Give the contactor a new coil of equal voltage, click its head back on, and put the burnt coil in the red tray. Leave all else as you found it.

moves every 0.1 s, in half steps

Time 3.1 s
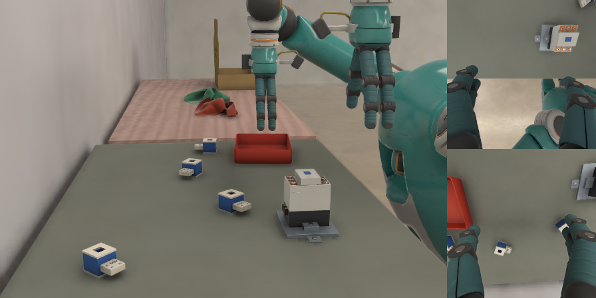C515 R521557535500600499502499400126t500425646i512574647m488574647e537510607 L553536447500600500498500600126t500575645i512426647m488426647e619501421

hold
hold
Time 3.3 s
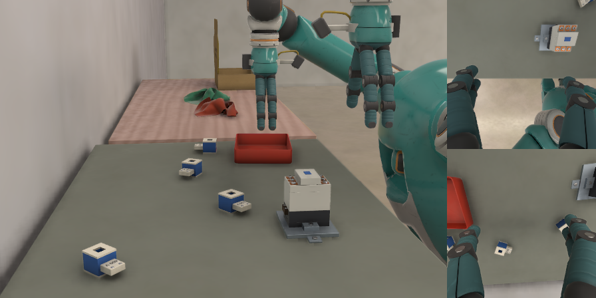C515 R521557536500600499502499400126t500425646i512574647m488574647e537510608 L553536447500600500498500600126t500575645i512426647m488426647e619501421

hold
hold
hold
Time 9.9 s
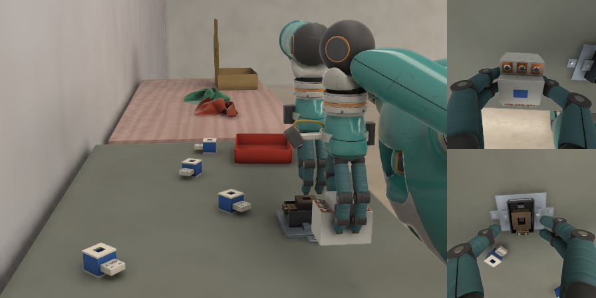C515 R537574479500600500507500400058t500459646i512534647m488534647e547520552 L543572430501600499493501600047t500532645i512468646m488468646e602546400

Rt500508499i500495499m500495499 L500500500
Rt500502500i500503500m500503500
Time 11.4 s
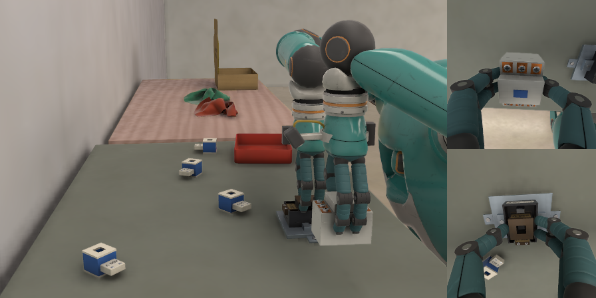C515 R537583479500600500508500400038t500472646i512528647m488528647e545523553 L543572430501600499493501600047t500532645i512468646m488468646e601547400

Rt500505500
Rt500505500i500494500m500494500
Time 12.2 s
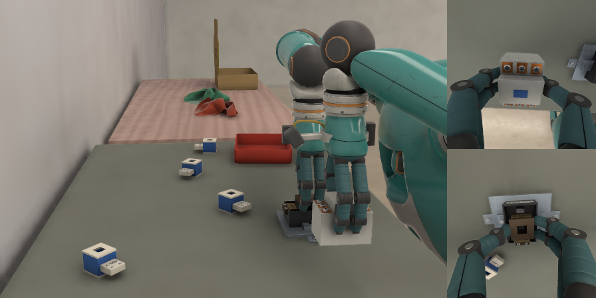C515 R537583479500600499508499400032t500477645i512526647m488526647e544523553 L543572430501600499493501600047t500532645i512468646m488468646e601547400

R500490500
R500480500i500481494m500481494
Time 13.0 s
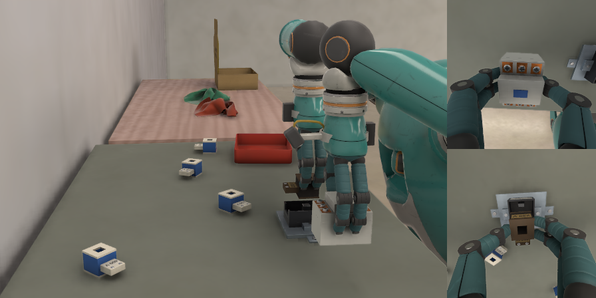C515 R537573479500600500508500400030t500477645i512524646m488524646e547519553 L543572430501600499493501600047t500532645i512468646m488468646e601547400

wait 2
R500500500
R500498502
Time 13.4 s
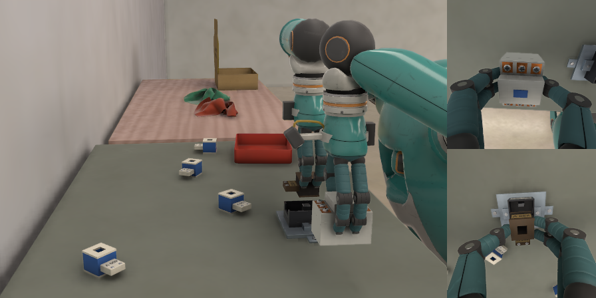C515 R537572479500600500508500400030t500477645i512524646m488524646e547519552 L543572430501600499493501600047t500532645i512468646m488468646e601547400

R500492522
R497486546e477480548
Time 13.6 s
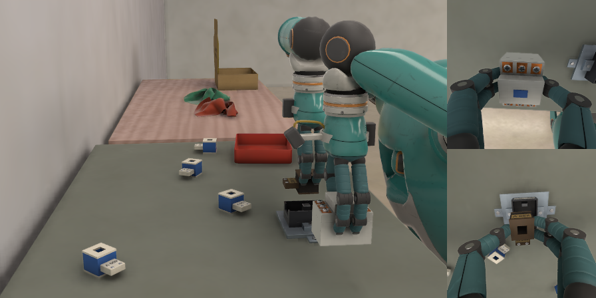C515 R537571482500600500508500400030t500477645i512524646m488524646e546518555 L543572430501600499493501600047t500532645i512468646m488468646e601547400

R493490572e468474575
R491496590498500500500e463478593
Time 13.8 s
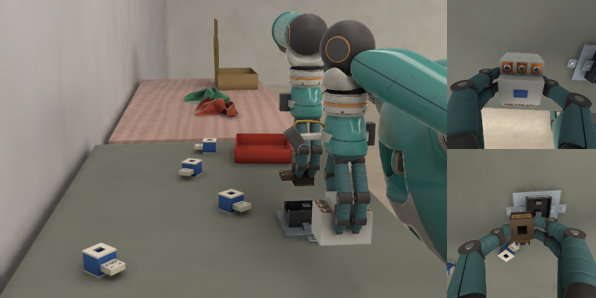C515 R536570491499600500508500400030t500477645i512524646m488524646e542515562 L543572430501600499493501600047t500532645i512468646m488468646e601547400

R492498600e464486603
R492498602e470492603 L500498500
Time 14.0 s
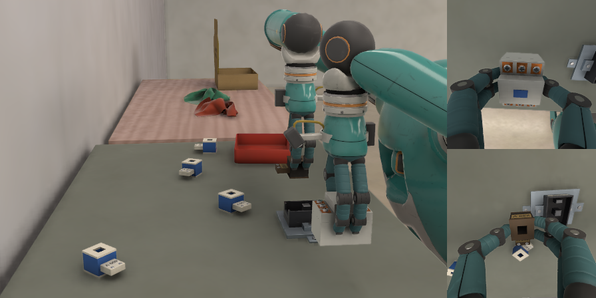C515 R535570502499600499508499400030t500477645i512524646m488524646e538514574 L543572430501600499493501600047t500532645i512468646m488468646e601547400

R492498604e478494602 Lt500469489m500527492
R492500604500500498500e486496603
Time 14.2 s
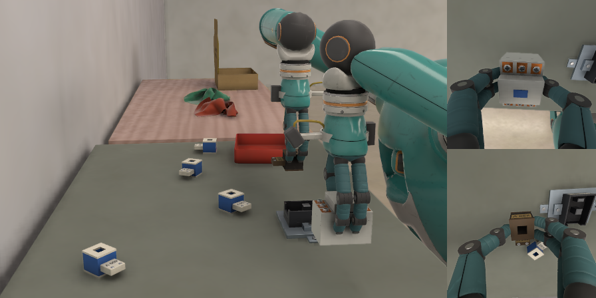C515 R535570514499600498508498400030t500477645i512524646m488524646e536513586 L543572430501600499493501600047t500532645i512468646m488468646e602547400

R492500602e492502604
R492498602e500502602
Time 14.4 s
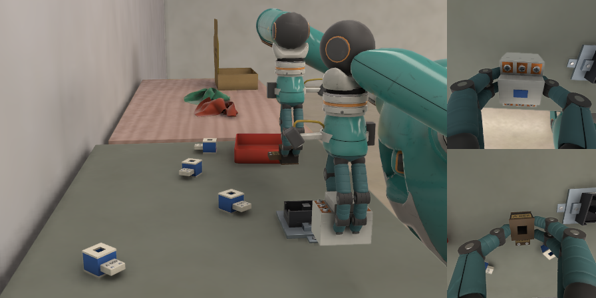C515 R534570525500600498508498400030t500477645i512524646m488524646e535513597 L543572430501600499493501600047t500532645i512468646m488468646e602547400

R492500604500500500500e508504603
R492500602e514508604
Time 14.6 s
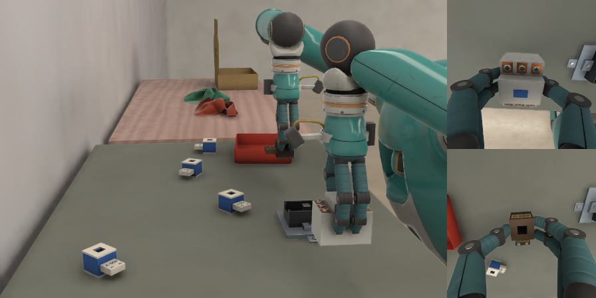C515 R533570536500600497508497400030t500477645i512524646m488524646e535514609 L543572430501600499493501600047t500532645i512468646m488468646e602547400

R490500601500500498500e520510601
R490498601500500498500
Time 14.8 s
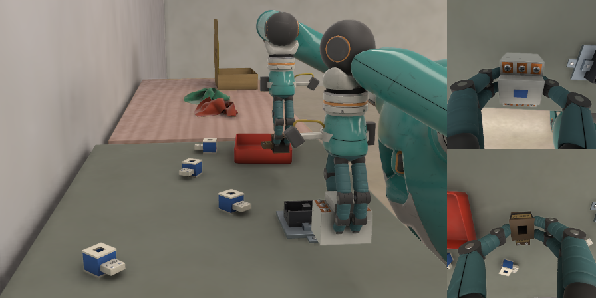C515 R532570548500600497507497400030t500477645i512524646m488524646e538515621 L543572430501600499493501600047t500532645i512468646m488468646e602547400

R492498602
R492500602498500500500
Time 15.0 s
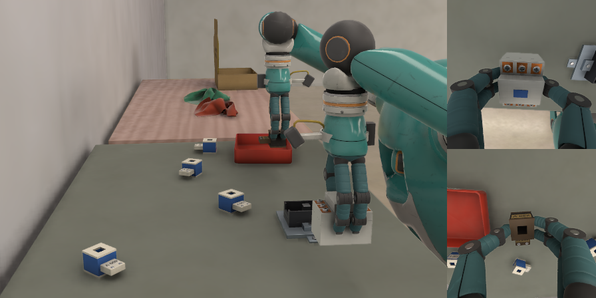C515 R531570559500600497507497400030t500477645i512524646m488524646e541517631 L543572430501600499493501600047t500532645i512468646m488468646e602547400

R492500602e551516594
R492500604e558514586
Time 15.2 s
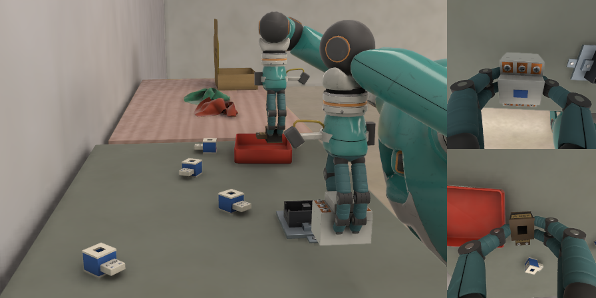C515 R530570571500600496507496400030t500477645i512524646m488524646e547519642 L543572430501600499493501600047t500532645i512468646m488468646e602546400

R492498602e560516578
R492500602500498500500e565520573
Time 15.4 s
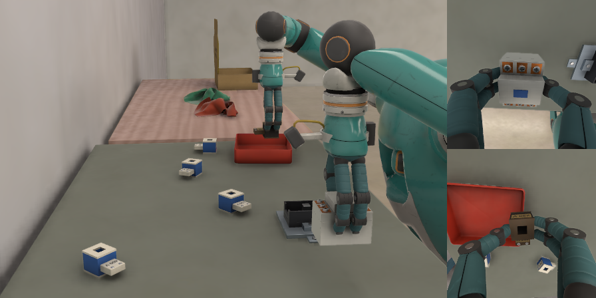C515 R529570582500600496508496400030t500477645i512524646m488524646e554521651 L543572430501600499493501600047t500532645i512468646m488468646e602546400

R490504600e568520567
R490514596500500498500
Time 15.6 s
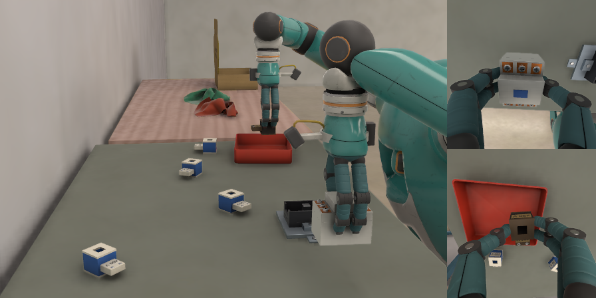C515 R528571593500600495508495400030t500477645i512524646m488524646e561523659 L543572430501600499493501600047t500532645i512468646m488468646e602547400

R493536570
R496556540500500500500
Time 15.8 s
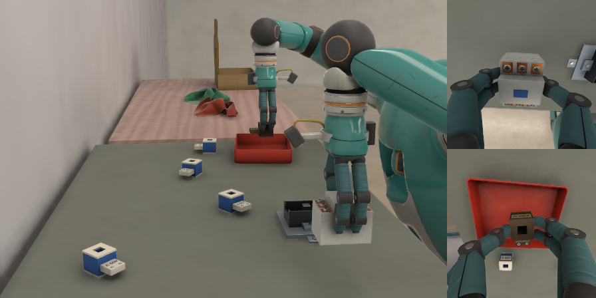C515 R528574599501600495508495400030t500477645i512524646m488524646e567526664 L543572430501600499493501600047t500532645i512468646m488468646e602547400

R498560516
R500554504
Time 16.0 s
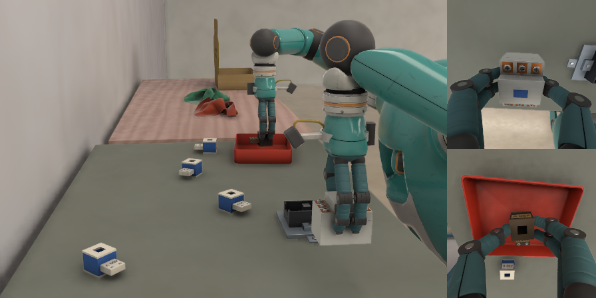C515 R528583601501600495508495400030t500477645i512524646m488524646e569528666 L543572430501600499493501600047t500532645i512468646m488468646e602547400

R500540500
R500526500
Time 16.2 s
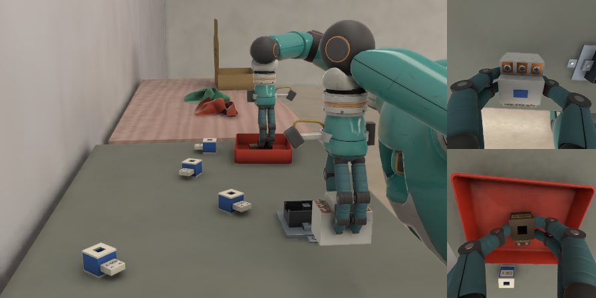C515 R528586601501600495508495400030t500477645i512524646m488524646e569529666 L543572430501600499493501600047t500532645i512468646m488468646e602546400

R500512500
R500504500
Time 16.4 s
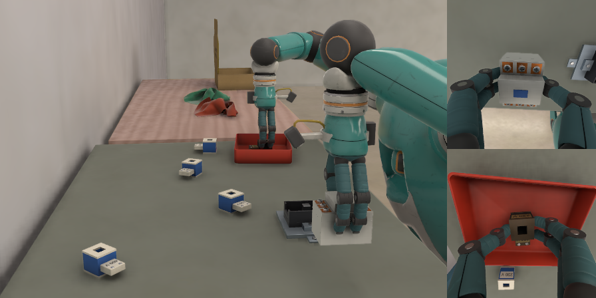C515 R528587601500600495508495400030t500477644i512524646m488524646e569529666 L543572430501600499493501600047t500532645i512468646m488468646e602546400

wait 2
Rt500510496i500493498m500493498
R500502500t500499500i500499500m500499500
R500500500t500498500i500501500m500501500
R500496500t500497500i500503500m500503500
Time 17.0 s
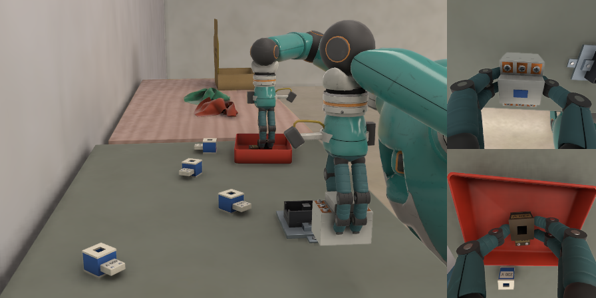C515 R528587601500600495508495400033t500475645i512525646m488525646e569529666 L543572430501600499493501600047t500532645i512468646m488468646e602546400

R500478500t500497500i500504500m500504500
R496456502t500492500i500508500m500508500
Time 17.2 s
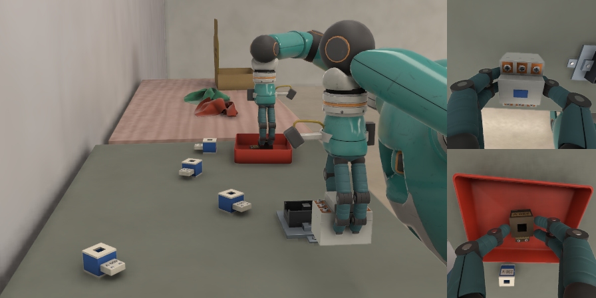C515 R527584601500600495508495400037t500473645i512528646m488528646e569529666 L543572430501600499493501600047t500532645i512468646m488468646e602546400

R476442504500502500500t500490500i500508500m500508500
R453444507502504500500i500506500m500506500e480482482
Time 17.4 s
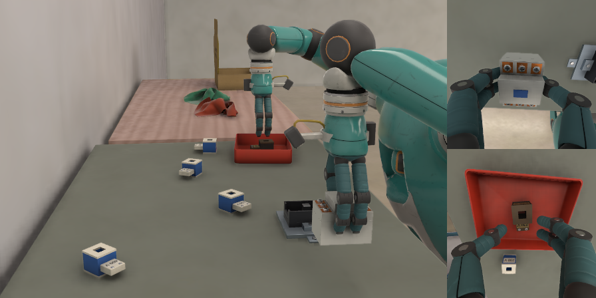C515 R524577602500600495507495400049t500467645i512533646m488533646e568528665 L543572430501600499493501600047t500532645i512468646m488468646e602546400

R428464513502506500500t500496501e468486475
R410484517502506500500
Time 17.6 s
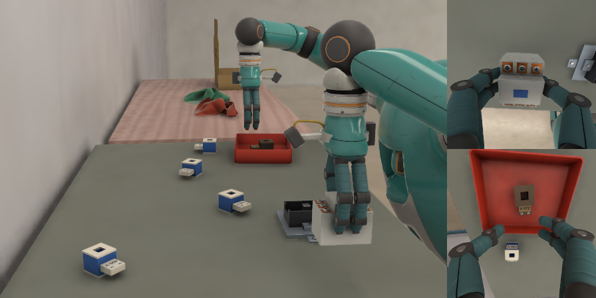C515 R515574604500600496504496400053t500464645i512534646m488534646e564526662 L543572430501600499493501600047t500532645i512468646m488468646e601547400

R406496517502506500500
R408500515504508500500
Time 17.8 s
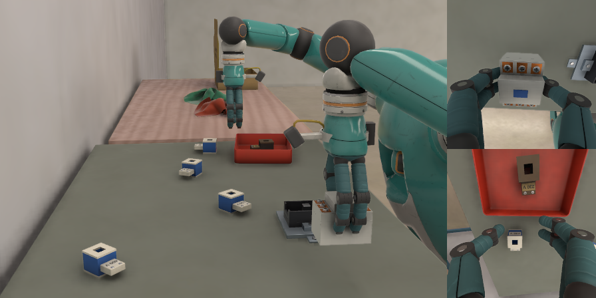C515 R505574606501600497502497400053t500465646i512534646m488534646e559527659 L543572430501600499493502600047t500532645i512468646m488468646e601547400

R418504514504508500500
R430508513504506502500
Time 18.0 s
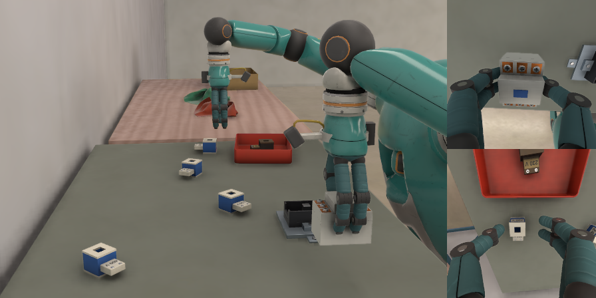C515 R496574607501600498499498400053t500465646i512534646m488534646e554527655 L543572430501600499493502600047t500532645i512468646m488468646e601547400

R447512511504506502500
R463516506502506502500e483500484
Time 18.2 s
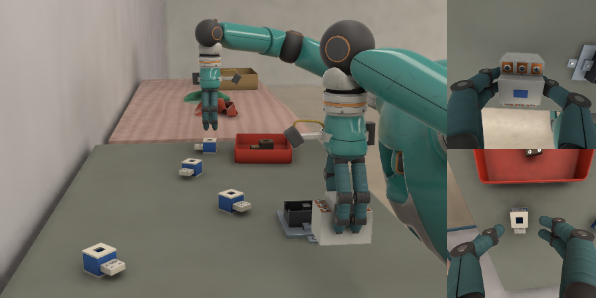C515 R491576608501600500497500400053t500465646i512534646m488534646e551528652 L543572430501600499493502600047t500532645i512468646m488468646e601547400

R482512502
hold
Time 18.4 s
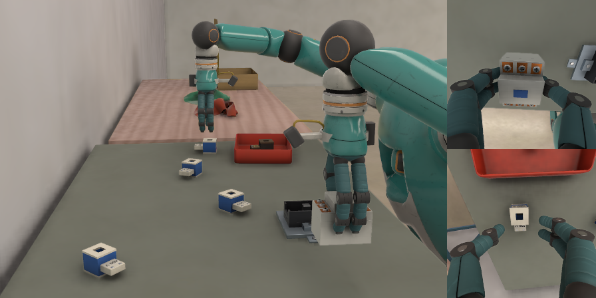C515 R489577609500600500496500400053t500465646i512534646m488534646e550528651 L543572430501600499493501600047t500532645i512468646m488468646e602546400

hold
hold
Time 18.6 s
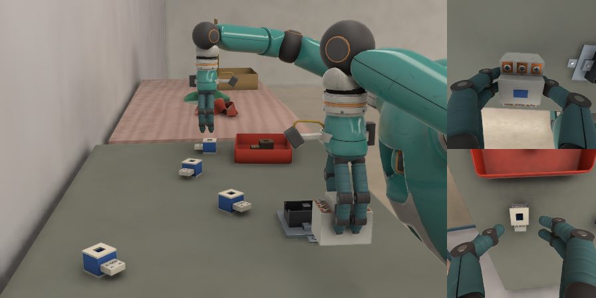C515 R489577609500600500496500400053t500465646i512534646m488534646e550528651 L543572430501600499493501600047t500532645i512468646m488468646e602546400

R504514502t500501500
R508530505500502500500t500505499i500497500m500497500
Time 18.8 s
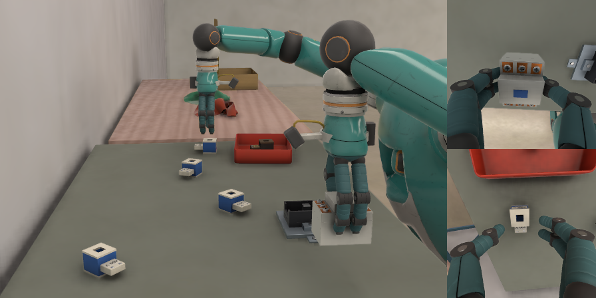C515 R490579609500600500496500400052t500465646i512534646m488534646e550528651 L543572430501600499493501600047t500532645i512468646m488468646e602546400

R506540505t500502500i500498500m500498500
R504540504t500505499i500496500m500496500
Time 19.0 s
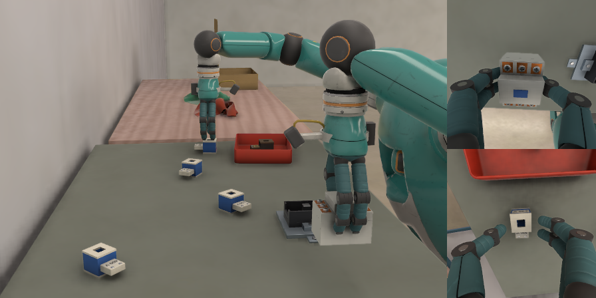C515 R491584609500600500495500400048t500467645i512533646m488533646e551530653 L543572430501600499493501600047t500532645i512468646m488468646e602546400

R502532502t500499500i500499500m500499500
R500524500
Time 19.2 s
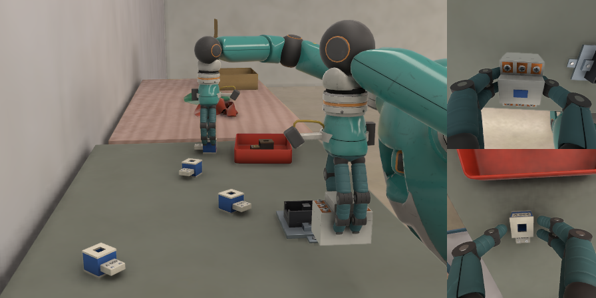C515 R491587610500600500495500400046t500468645i512532646m488532646e551531653 L543572430501600499493501600047t500532645i512468646m488468646e602546400

hold
R500504500
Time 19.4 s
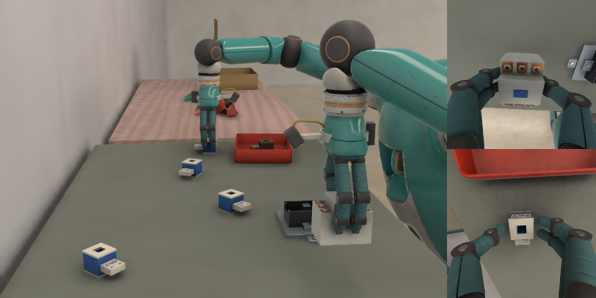C515 R491588609500600500495500400048t500467645i512532646m488532646e551532653 L543572430501600499493501600047t500532645i512468646m488468646e602546400

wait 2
Rt500504500i500496500m500496500
Ri500495500m500495500
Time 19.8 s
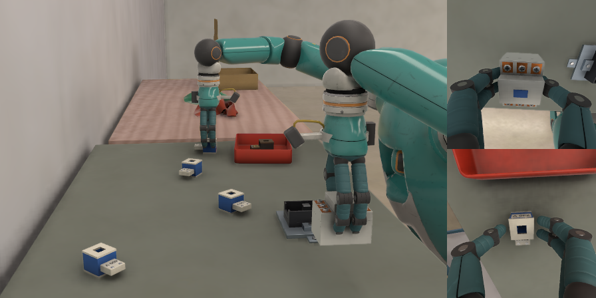C515 R491588610500600500495500400045t500468645i512531646m488531646e551532653 L543572430501600499493501600047t500532645i512468646m488468646e602546400

Rt500505500
Rt500505500i500495500m500495500
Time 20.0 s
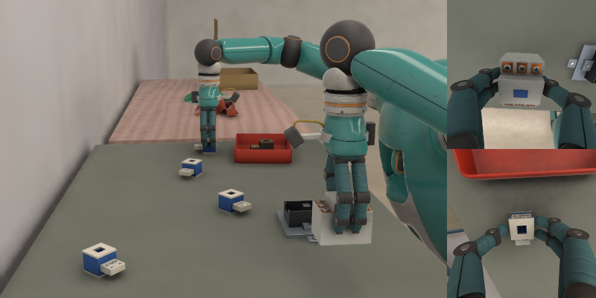C515 R491588610500600500495500400040t500471645i512528646m488528646e551532653 L543572430501600499493501600047t500532645i512468646m488468646e602546400

Rt500505500i500495500m500495500
Rt500504500
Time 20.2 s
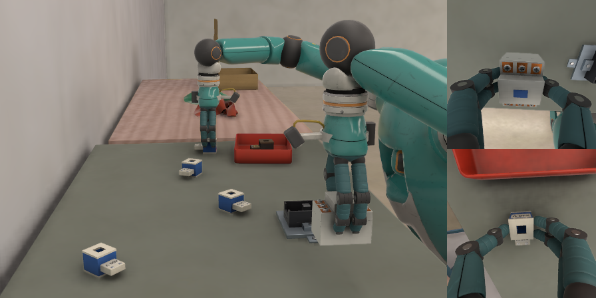C515 R491588610500600500495500400034t500474645i512525646m488525646e551532654 L543572430501600499493501600047t500532645i512468646m488468646e602546400

Rt500504500i500495500m500495500
Rt500503499i500498499m500498499
Rt500512497i500492498m500492498
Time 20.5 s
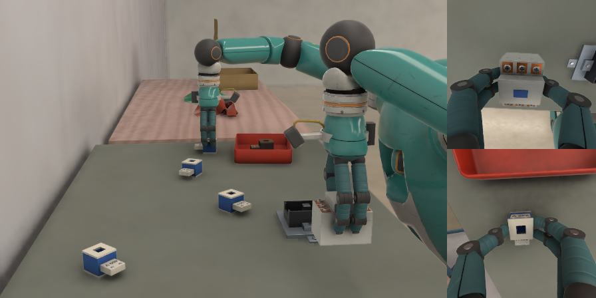C515 R491588610500600500495500400033t500474646i512524647m488524647e551532654 L543572430501600499493501600047t500532645i512468646m488468646e602546400

Rt500519493i500486496m500486496
Rt500521492i500484495m500484495
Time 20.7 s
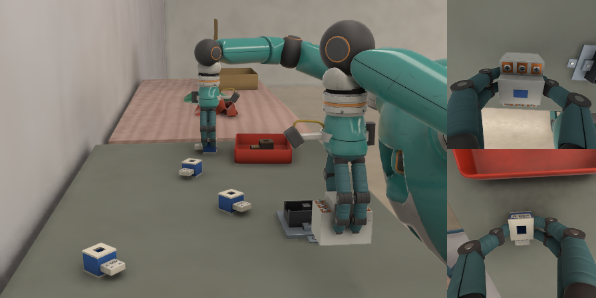C515 R491588610500600500495500400030t500476645i512523646m488523646e551532654 L543572430501600499493501600047t500532645i512468646m488468646e602546400

R500492498t500521492i500483495m500483495
R500480500
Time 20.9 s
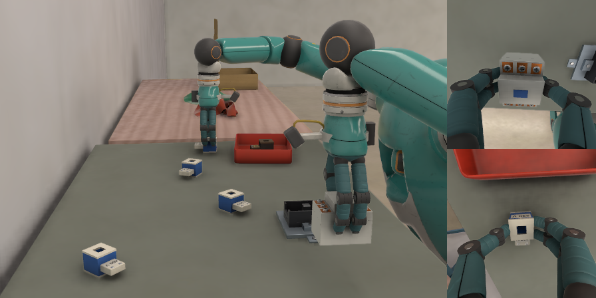C515 R491587609500600500495500400029t500477645i512523646m488523646e551532653 L543572430501600499493501600047t500532645i512468646m488468646e602546400

R500468500
R500458500
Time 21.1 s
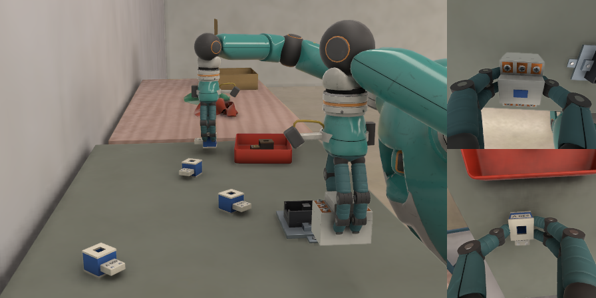C515 R491583609500600500495500400029t500477645i512523646m488523646e551531653 L543572430501600499493501600047t500532645i512468646m488468646e602546400

R500450500
R500452500e501480492
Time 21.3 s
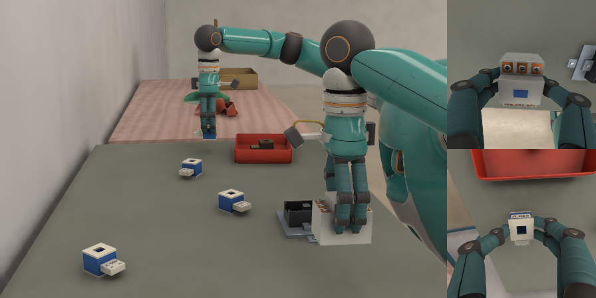C515 R490577609500600500495500400029t500477645i512523646m488523646e551529653 L543572430501600499493501600047t500532645i512468646m488468646e602546400

R500470500e503482494
R502490500e500494498
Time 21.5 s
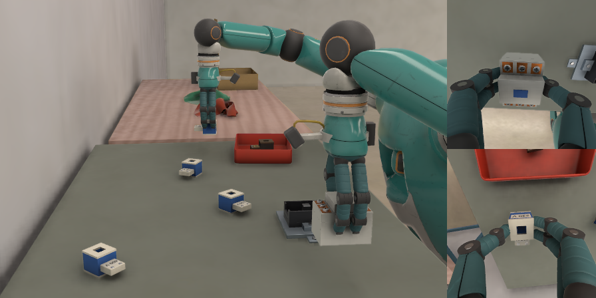C515 R491575609500600500495500400029t500477645i512523646m488523646e551527652 L543572430501600499493501600047t500532645i512468646m488468646e602547400

R500498500
hold
R500500500
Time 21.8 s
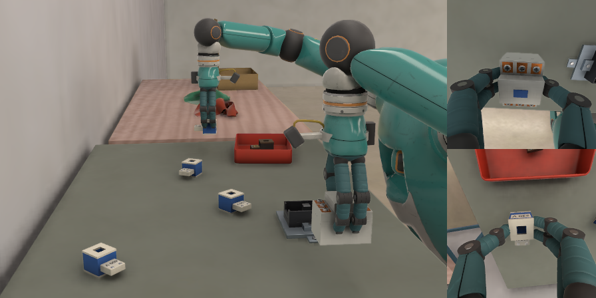C515 R491575609500600500495500400029t500477645i512523646m488523646e551527652 L543572430501600499493501600047t500532645i512468646m488468646e602546400

hold
R503492490
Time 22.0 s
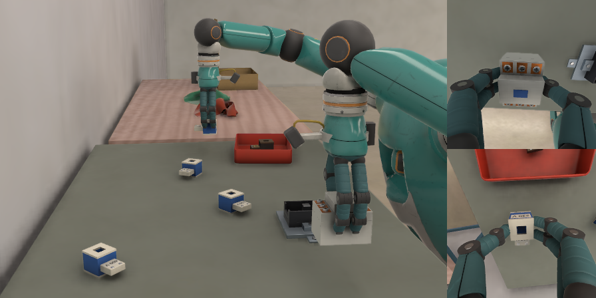C515 R491575609500600500495500400029t500477645i512523646m488523646e551527652 L543572430501600499493501600047t500532645i512468646m488468646e602546400

R511480475
R519478450500498500500
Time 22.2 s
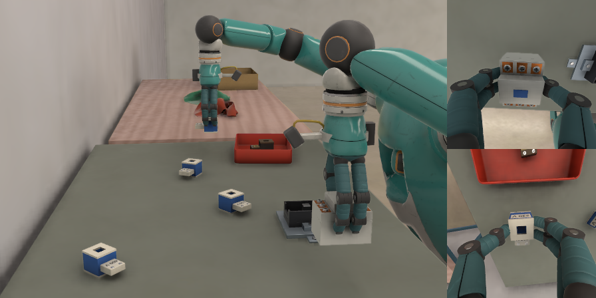C515 R492572605500600500495500400029t500477645i512523646m488523646e550527651 L543572430501600499493501600047t500532645i512468646m488468646e602546400

R527486426
R533496411500498500500
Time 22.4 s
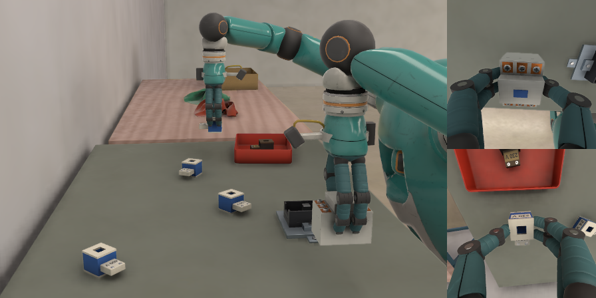C515 R495571596500600500496500400029t500477645i512523646m488523646e548526648 L543572430501600499493501600047t500532645i512468646m488468646e602546400

R534498405500498500500e476484461
R536500403e474482455
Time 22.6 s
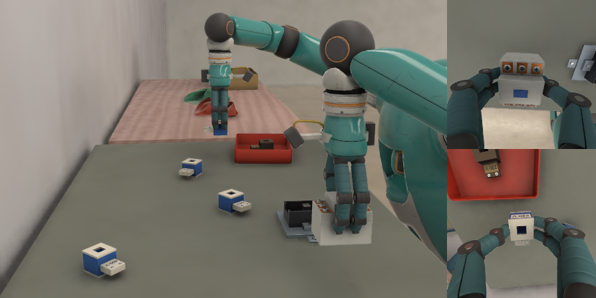C515 R499571586500600500497500400029t500477645i512523646m488523646e546524644 L543572430501600499493502600047t500532645i512468646m488468646e602546400

R536500403500498500500e473488453
R536500405e471488447
